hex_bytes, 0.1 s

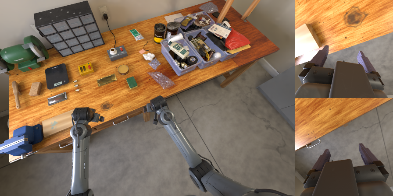R 35 785 249, -10 98 17, 99 7 15, 94. L -338 774 189, -13 98 16, 97 16 -16, 94. Base. Head -8 67. Camera 1020, 0 92 39, 100 0 0

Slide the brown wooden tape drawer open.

8008008008008008000008008008008008008000008666FE8A9800800
